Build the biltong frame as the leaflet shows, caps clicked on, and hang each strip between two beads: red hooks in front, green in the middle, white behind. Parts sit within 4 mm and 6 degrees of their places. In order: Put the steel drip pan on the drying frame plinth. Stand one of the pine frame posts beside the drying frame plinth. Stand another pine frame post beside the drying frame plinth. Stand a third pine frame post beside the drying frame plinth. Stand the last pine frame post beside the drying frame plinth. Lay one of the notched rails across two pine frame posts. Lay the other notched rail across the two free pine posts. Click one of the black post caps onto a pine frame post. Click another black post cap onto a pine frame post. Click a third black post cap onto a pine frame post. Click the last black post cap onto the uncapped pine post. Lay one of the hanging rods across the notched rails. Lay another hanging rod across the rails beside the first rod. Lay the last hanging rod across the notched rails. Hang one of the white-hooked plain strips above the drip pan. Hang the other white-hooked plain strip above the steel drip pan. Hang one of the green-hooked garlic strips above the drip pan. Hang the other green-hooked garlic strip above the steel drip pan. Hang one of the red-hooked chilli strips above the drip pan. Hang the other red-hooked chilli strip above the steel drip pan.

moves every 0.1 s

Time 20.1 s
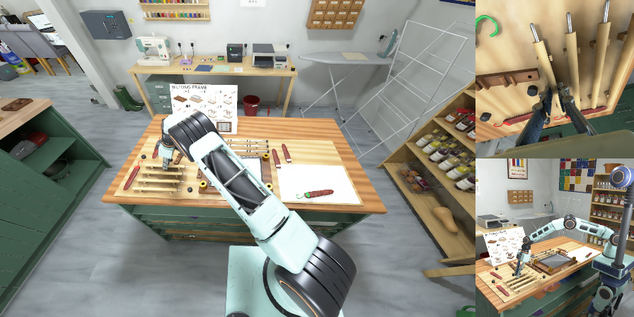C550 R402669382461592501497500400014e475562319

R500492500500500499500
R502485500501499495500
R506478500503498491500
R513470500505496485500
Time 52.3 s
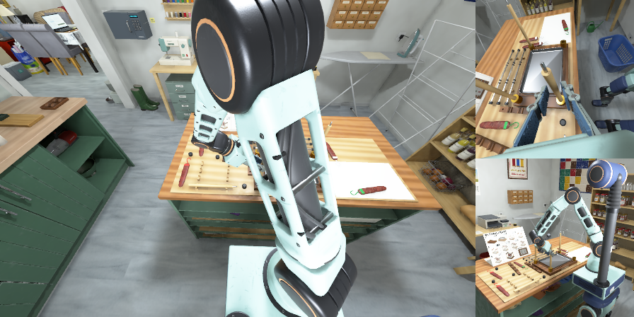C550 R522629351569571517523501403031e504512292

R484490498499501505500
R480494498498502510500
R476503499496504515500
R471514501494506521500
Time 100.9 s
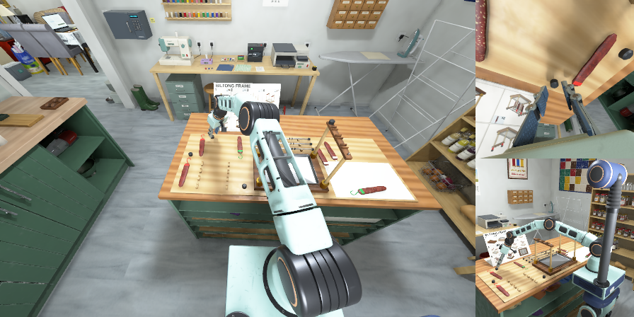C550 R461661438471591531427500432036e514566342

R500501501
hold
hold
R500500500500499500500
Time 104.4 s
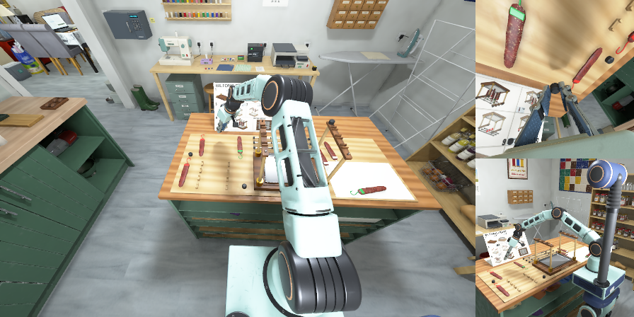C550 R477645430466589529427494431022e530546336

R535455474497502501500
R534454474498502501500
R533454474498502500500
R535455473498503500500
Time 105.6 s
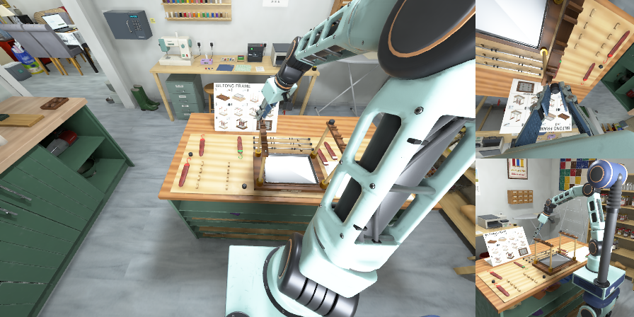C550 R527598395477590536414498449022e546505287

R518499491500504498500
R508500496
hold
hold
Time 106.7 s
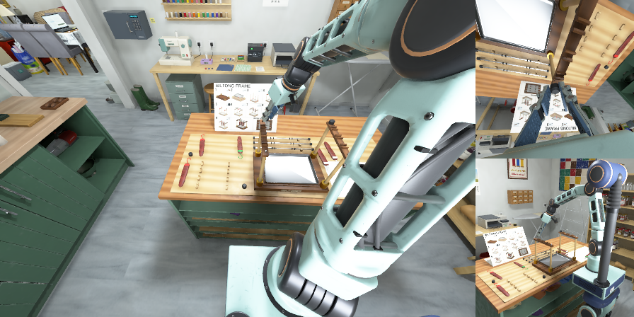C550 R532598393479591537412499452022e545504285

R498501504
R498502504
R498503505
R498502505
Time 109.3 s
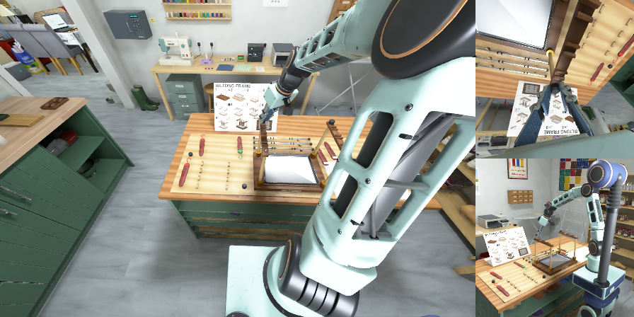C550 R529604398480591537412500452022e546506291

hold
hold
hold
hold
hold
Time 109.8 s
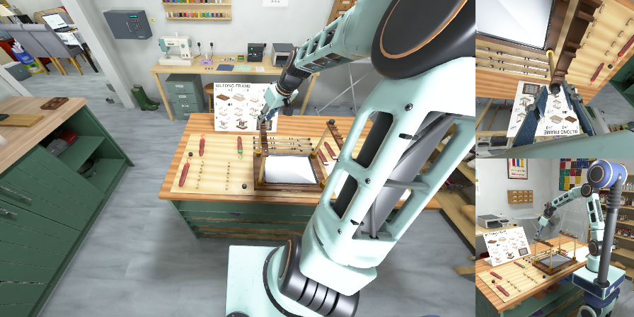C550 R529604398480591537412500452037e546506291

R500498500
R501495498
R502491496501499500500
R502487495502496500500
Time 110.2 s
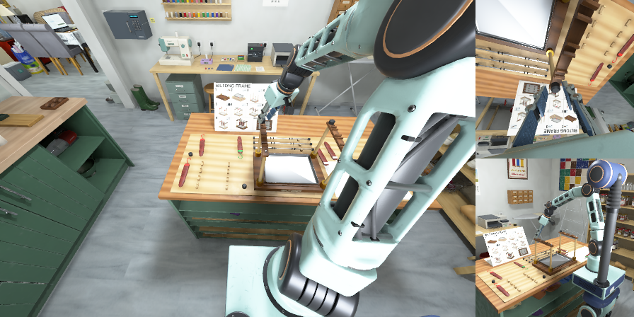C550 R530602397480591537412501452037e546505289

R499485494503490499500
R493488494505483498500
R485493496507478497500
R476501499509474495500
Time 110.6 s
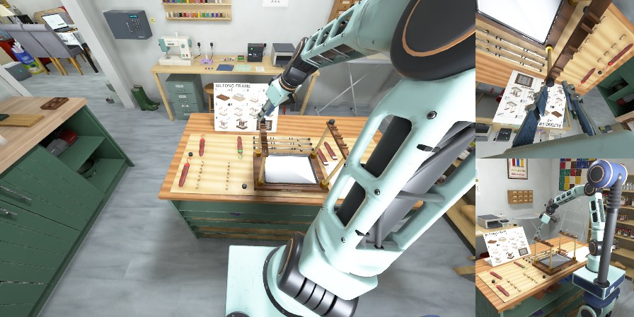C550 R527597394474588539426508433037e546504285

R467509501510472494500
R459516502510471492500
R453522503510471491500
R450526504511471490500
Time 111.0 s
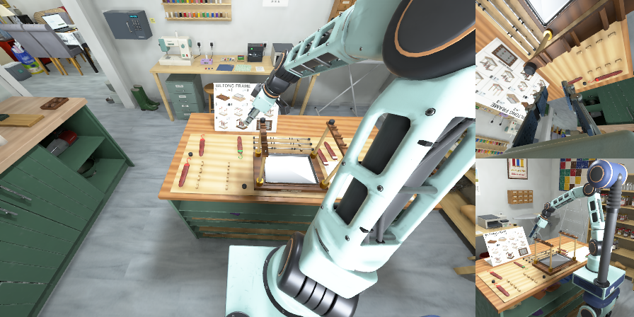C550 R509603395467586539463526411037e547506290

R450530505511472489500
R449532504510472488500e495514531
R450534505510473488500e489516533
R452535505509473487500
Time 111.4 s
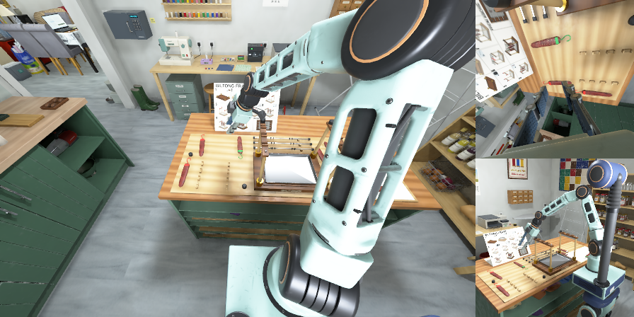C550 R487618397466586538509543410037e544512303

R451537505509473485500
R451537505508473484500
R453537504507474484500
R454537505506474484500
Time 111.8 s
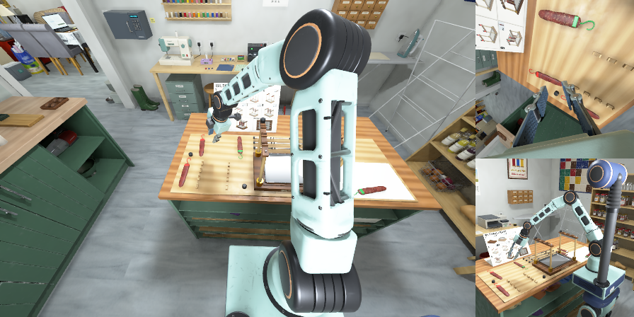C550 R466634399471589535554545429037e528521316

R453537504505474483500
R452537504504474482500
R452535504503474481500e455543520
R455532504501475481500
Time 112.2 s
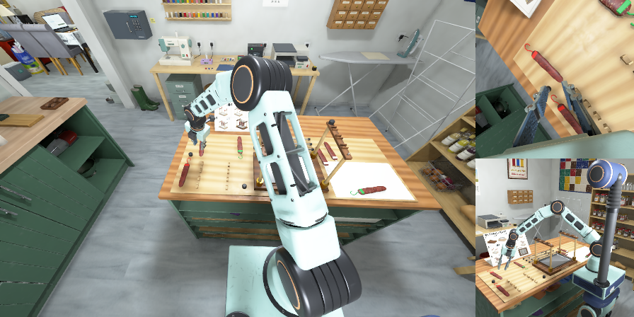C550 R444650400483594530587528460037e509538326

R461528504500476482500
R470521503499479484500
R480514502499483487500
R489508501499489492500
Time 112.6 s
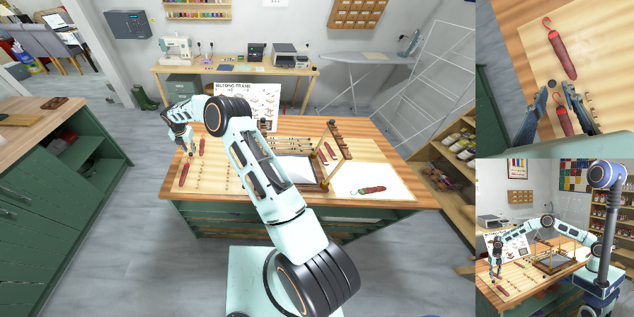C550 R431660401498597524599504491037e493558330

R495504500500493495500
hold
R499500500
hold
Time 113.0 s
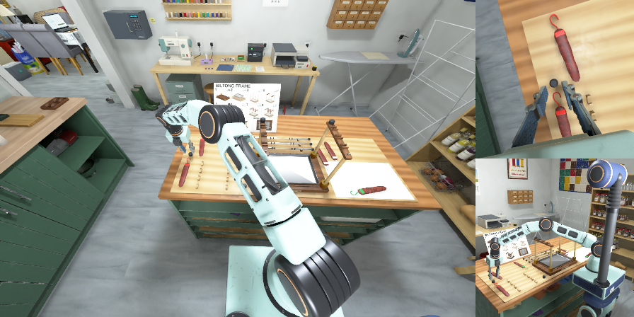C550 R429661401501597524600500497037e490561330

hold
hold
R500502501
R500506502
R499511504
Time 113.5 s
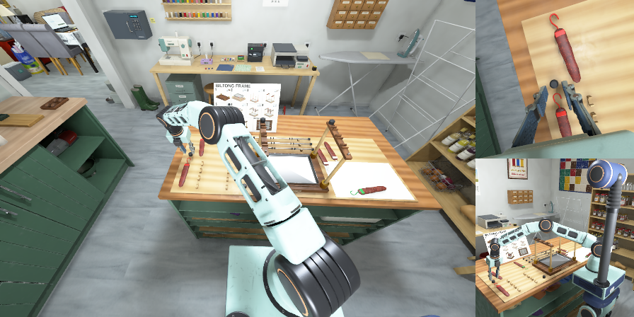C550 R429663402501597524600500497037e490562330

R499514505
R500514504
R500512503
R500508502
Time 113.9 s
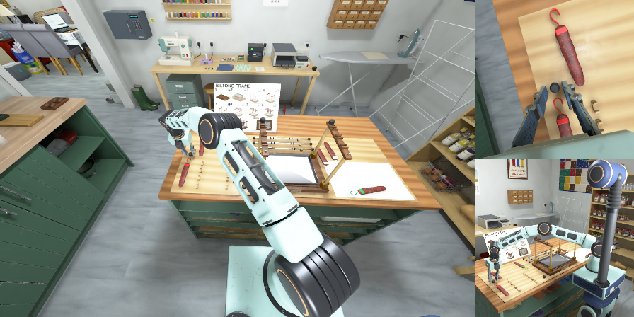C550 R429668404501597524600500497037e488568331

R500505501
R500502501
hold
hold
R500500500500500500463
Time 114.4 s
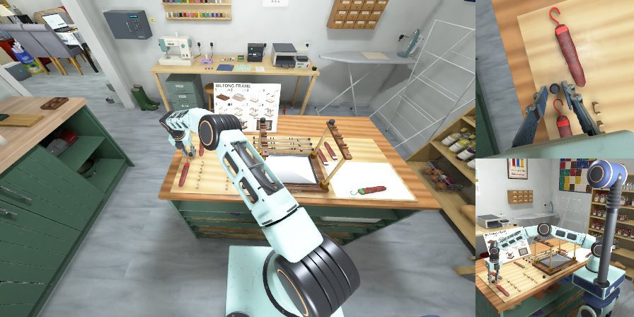C550 R429669404501597524600500497037e488569331

hold
hold
hold
hold
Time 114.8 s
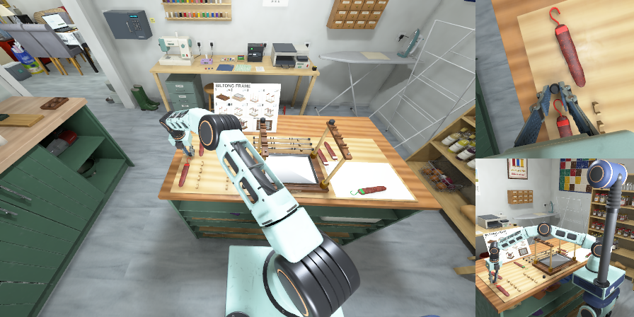C550 R429669404501597524600500497023e488569331

hold
hold
hold
hold
R500497500
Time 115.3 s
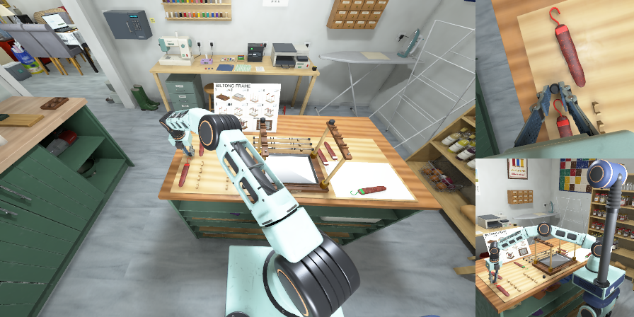C550 R429669404501597524600500497022e488569331

R500492500500499500500
R502486499500496498500
R504482498500492495500
R509477496500487492500
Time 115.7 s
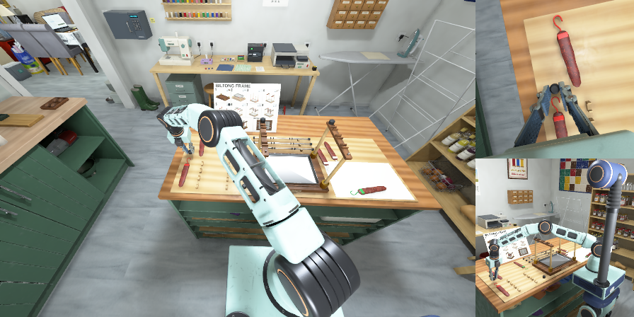C550 R430663403503597525600495506022e489565331

R514472494500482490500
R523469491499477487500
R529469488497474486500
R534468484496473487500
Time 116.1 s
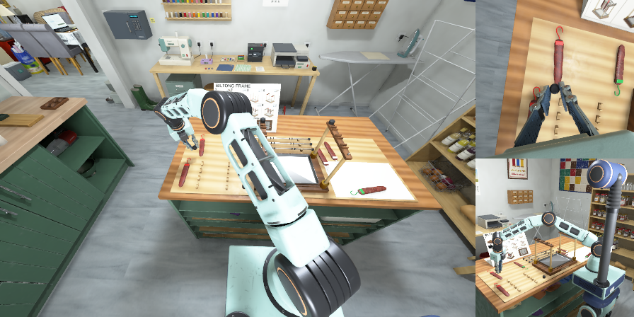C550 R441649399512596526588478541022e494552328

R539466482495473487500e529462493
R542466481493473488500
R543466480492473489500
R543466479491473491500
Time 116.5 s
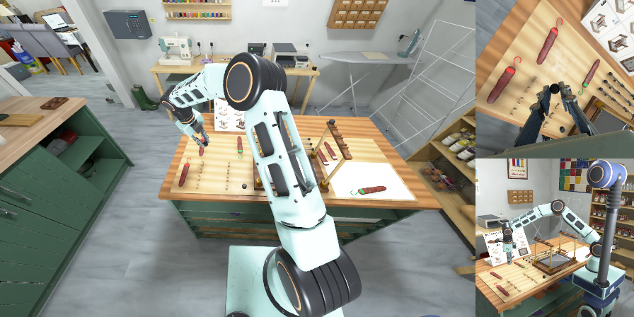C550 R459634390517595525559470575022e508534323

R543466478490472492500
R543468478489472493500
R542470477489472495500
R542471477488472497500
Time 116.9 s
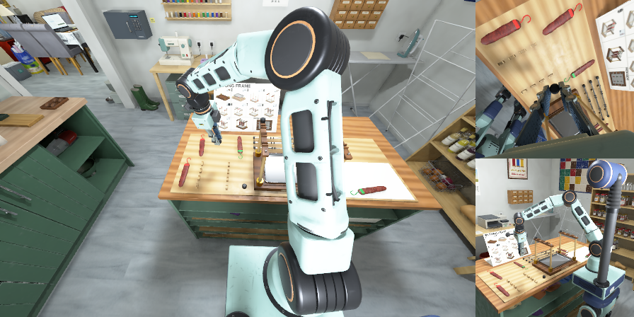C550 R476622382517597519523477594022e525520314

R541472477488472498500
R539475477488472500500e536483478
R538477477488473501500e535486478
R538479477488474503500
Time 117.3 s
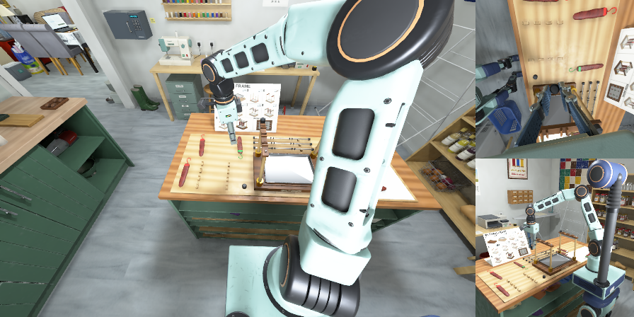C550 R496609371510599508476494597022e540512303

R536482477489474505500
R535483477489474506500
R536484476489474508500
R536486477489474509500
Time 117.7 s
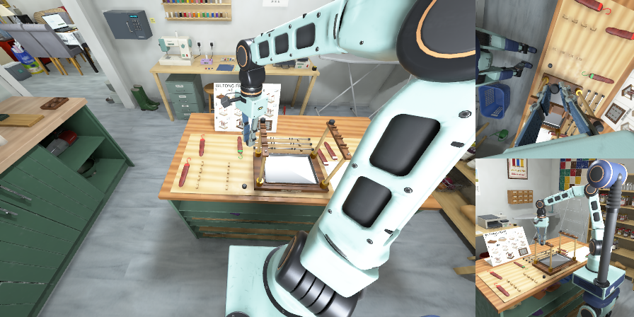C550 R512602360500600495440504580022e552507291

R535488477490475510500
R530491480491478511500e528505491
R525493483493481510500e528507496
R517496489495487507500e520507499
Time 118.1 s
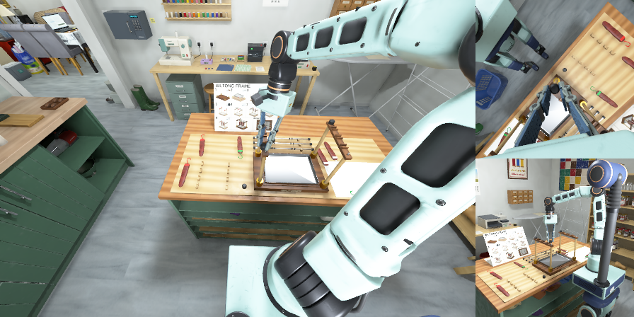C550 R524599352489598482418501557022e563508286

R509498494497492504500e512505501
R504499498498496502500e505503502
Re502501501
hold
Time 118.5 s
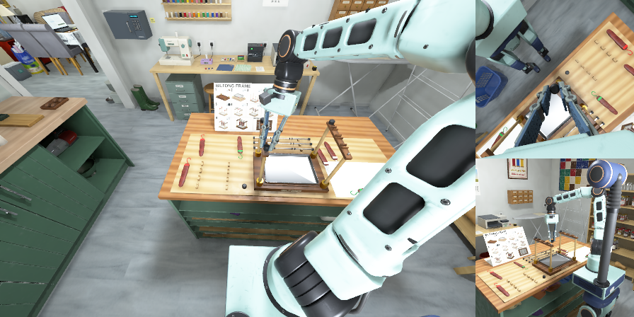C550 R526598351487597479415500553022e566509286

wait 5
R500501501
R500502502
R501504503
R501504504
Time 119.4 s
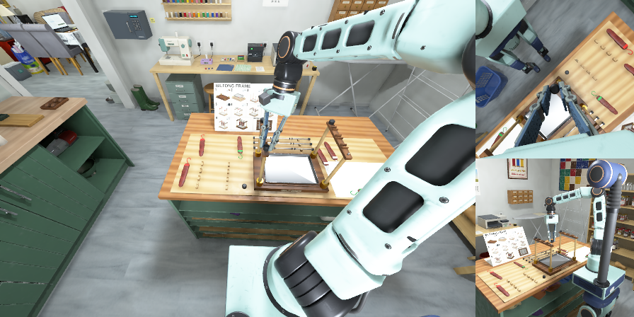C550 R526599352487597479415500552022e567510287

R501504504
R500504503
R500505502
R500505501
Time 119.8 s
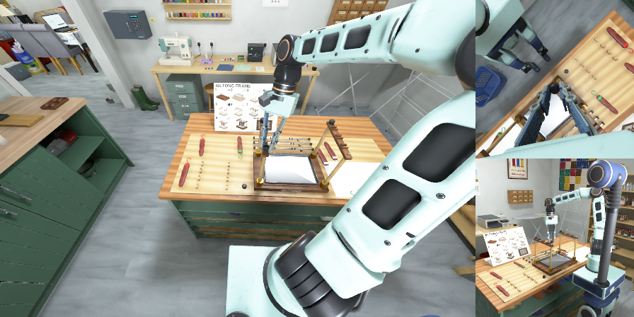C550 R526601353487597479415500553022e568511289

R500505500
R500505500
R500505500
R500505500
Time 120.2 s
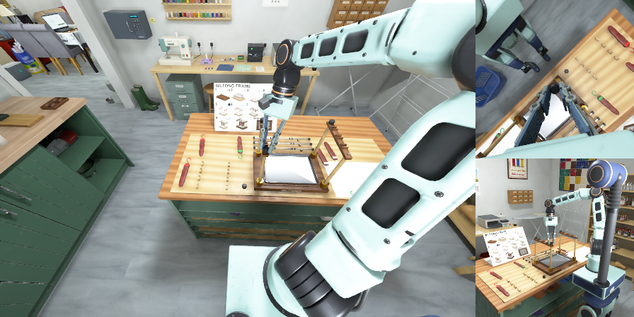C550 R526603353487597479415500553022e568512290

R500505500
R500505500
R500505500
R500500500
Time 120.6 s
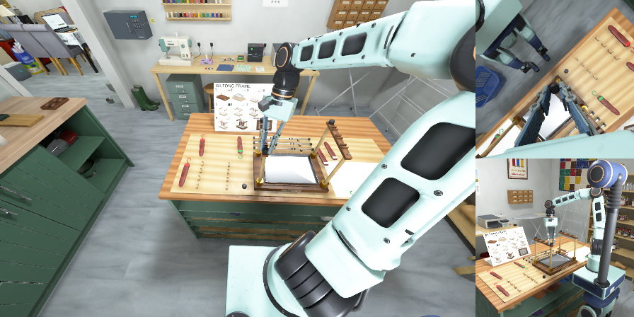C550 R526605354487597480415500553022e568512291

hold
hold
hold
hold
hold
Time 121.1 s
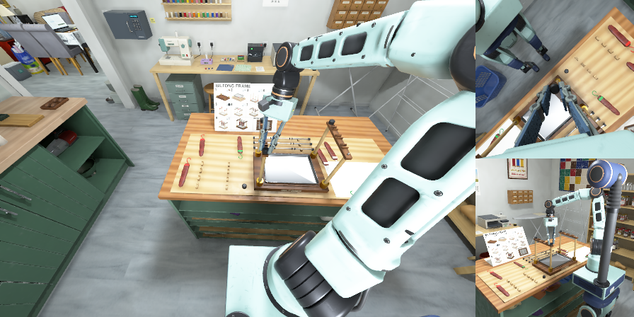C550 R526604353487597479415500553022e568512290

R500500500500500500515
R501500499500500500514
hold
R500500500
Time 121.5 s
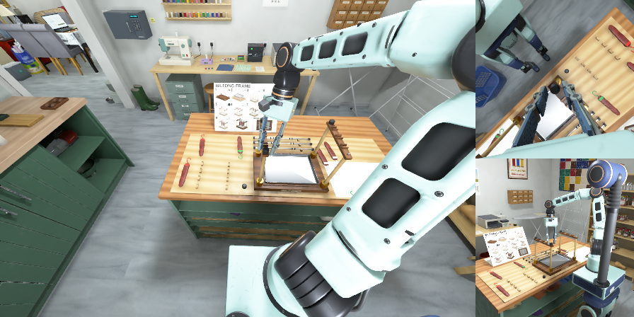C550 R527604353487597479415500553036e568512290

hold
R500497501
R501493502
R500488503499502498500
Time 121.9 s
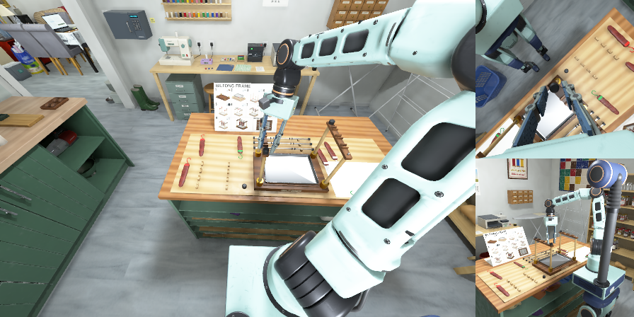C550 R527602354488597479415500553036e568512290

R498485503498505495500
R490488503497509490500
R480494503496513486500
R468505501496517483500
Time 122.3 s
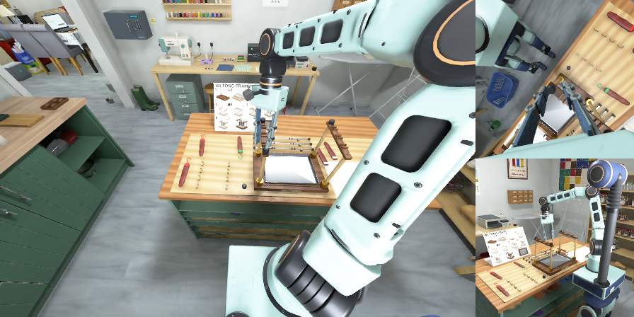C550 R520598355500597476426516566036e561511294

R459516499497521481500
R456527496500524481500
R459536494503525482500
R468543494507526484500
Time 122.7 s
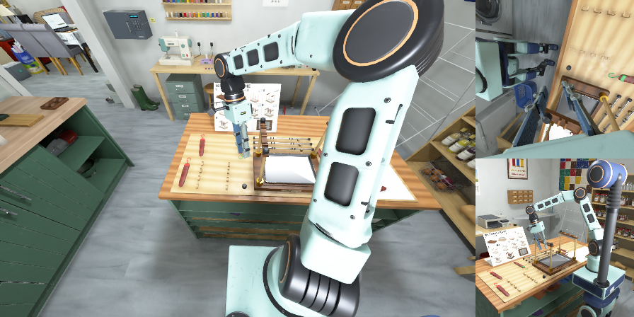C550 R503612353518595473462532587036e546515308

R476547495510526487500
R487551496513527490500
R498554498515527493500
R506557499515525496500e494505506
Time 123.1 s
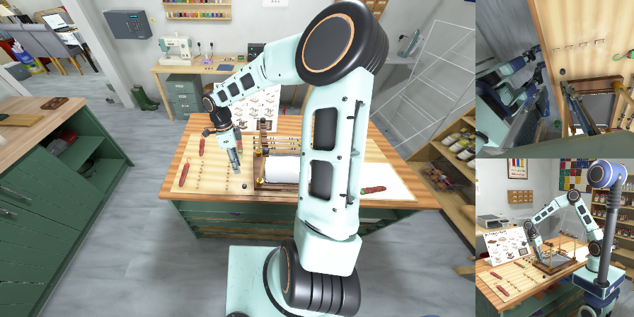C550 R498635352523596483504517598036e536519313

R512557501514521499500e497506508
R515552502512517500500e497507509
R514544501509512501500
R510533500506507501500
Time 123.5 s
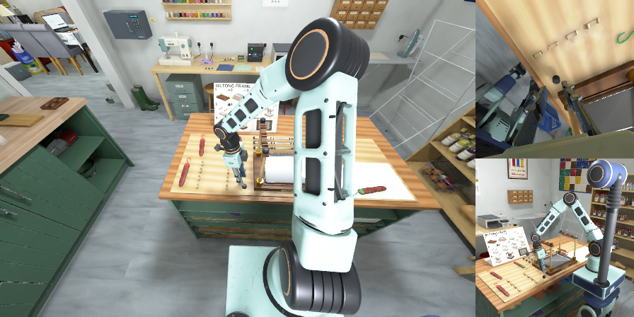C550 R504657352520598492527502596036e534523318

R506521500503503501500
R503510500502501500500
hold
hold
